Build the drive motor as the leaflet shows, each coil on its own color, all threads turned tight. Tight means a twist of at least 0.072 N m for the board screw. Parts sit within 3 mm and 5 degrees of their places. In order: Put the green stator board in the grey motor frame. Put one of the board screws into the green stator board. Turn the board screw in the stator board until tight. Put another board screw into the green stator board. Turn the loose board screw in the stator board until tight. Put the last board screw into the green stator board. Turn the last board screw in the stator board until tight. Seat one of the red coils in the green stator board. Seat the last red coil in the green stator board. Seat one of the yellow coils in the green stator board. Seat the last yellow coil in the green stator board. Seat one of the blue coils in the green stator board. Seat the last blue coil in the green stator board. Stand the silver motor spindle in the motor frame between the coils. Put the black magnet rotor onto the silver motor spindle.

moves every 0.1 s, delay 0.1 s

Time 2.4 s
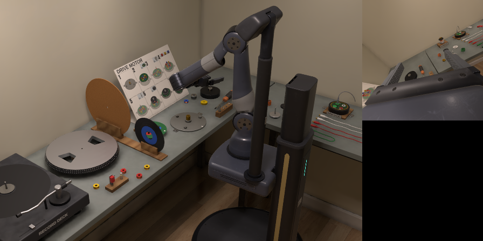C531 R545749765572515568566514427110e562683706

hold
B496504500
R501500500 B487514500
B477525500
B472530500
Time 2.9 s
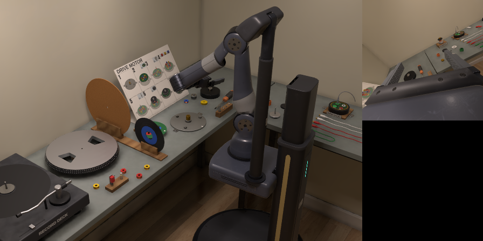C531 R546749761572515568566514427110e562683703

B475527500
R500500501 B484518500
hold
hold
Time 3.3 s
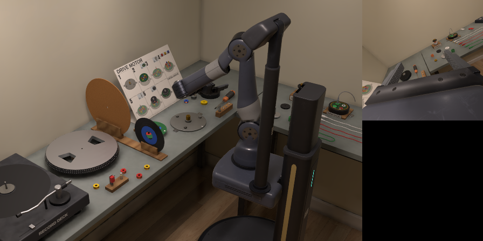C531 R548749746572515568567515427110e565683688

hold
hold
hold
hold
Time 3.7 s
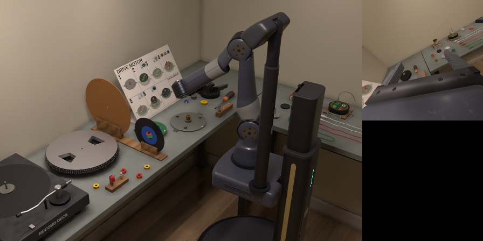C531 R548749747572515568567514427110e565683689

hold
R494503501498497501489
R486506501496494503500
R478510501494491504500
R470514501492487505500
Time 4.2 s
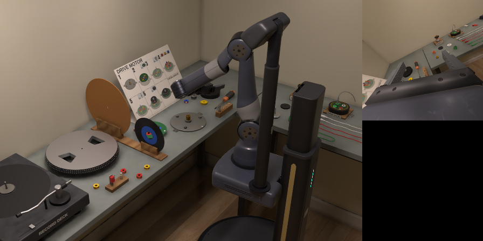C531 R544751748567519571570513430099e565683688

R466516501491485505500
R466516501490485505500
R467515501490486505500
R465515501490485505500
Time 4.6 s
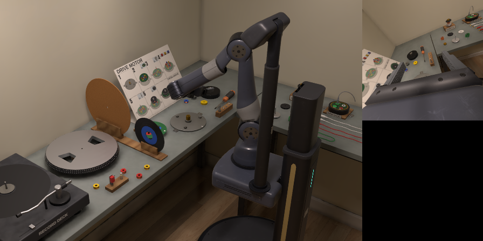C531 R529757748549534580583510445099e563683687

R465515500489485504500
R467515500489485503500
R466515500489484502500
R466516499489485502500
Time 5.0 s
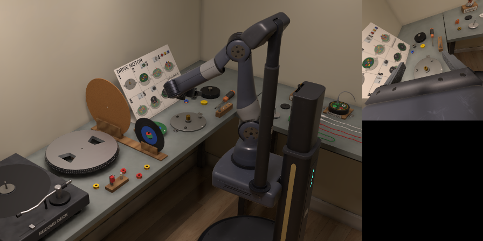C531 R514764748529549582593507463099e562683687

R466515499489485502500
R467515499490485501500
R467515499489485500500
R467515498489485500500
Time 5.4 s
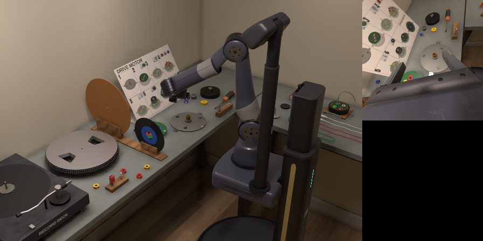C531 R499771747510562578598505483099e560684688

R468514498489484500500
R468514498490484499500
R468514498490485498500
R469515497490485498500
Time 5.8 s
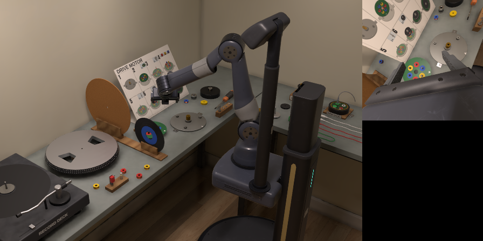C531 R485777746495573568600502506099e556685689

R469518497490485497500
R472521497491486497500
R480528498493490498500
R488533499495493499500
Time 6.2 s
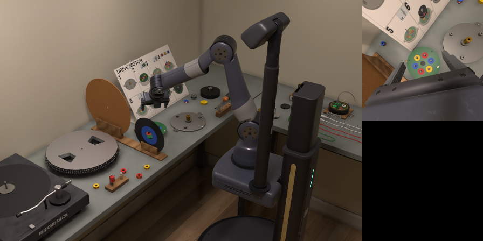C531 R472786745485582555597500526099e548688693

R494528499
R499518500
R501509500
hold
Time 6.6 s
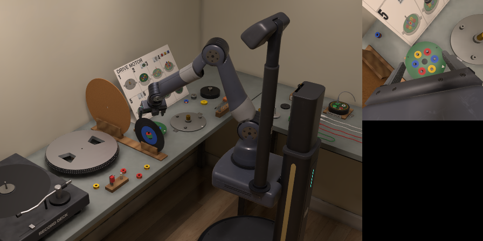C531 R469797745484584552595500530099e540692696

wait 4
R501499500
R501498500
hold
hold
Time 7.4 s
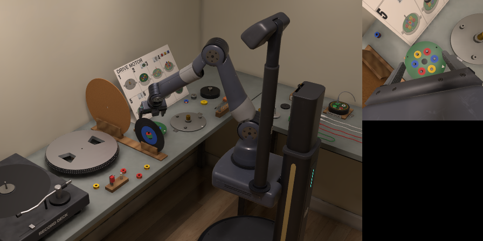C531 R469797745484584552595500530099e540692696

hold
R500505501
R500512501
R498520501
R498525501
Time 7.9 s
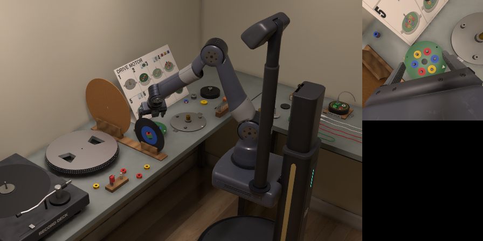C531 R469799745484584552595500530099e539693696

R498523501
R500519501
R500515500
R501511500
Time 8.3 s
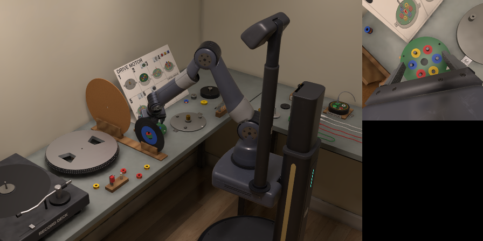C531 R468809745484584552595500530099e532697698

R501506500
R501502500
hold
R501499500500500500477
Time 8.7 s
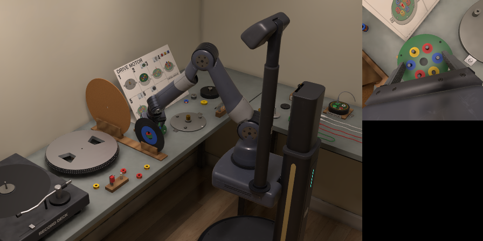C531 R468812745484584552595500530099e530698699

R501499500
hold
hold
hold
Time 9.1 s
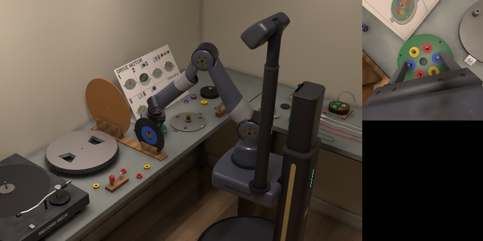C531 R468812745484584552595500530085e530698699

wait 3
R501494500
R502487500
R506476503500501500500
R513469506500503500500
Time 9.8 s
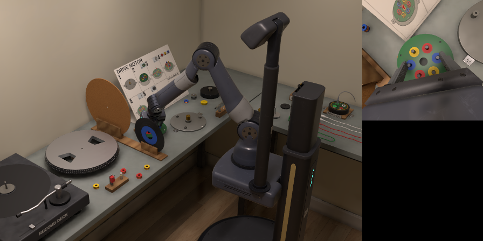C531 R468810745484584552595500530085e532697698

R526474513500507500500
R539483519500511500500
R545492523500512500500
R546497523500512500500
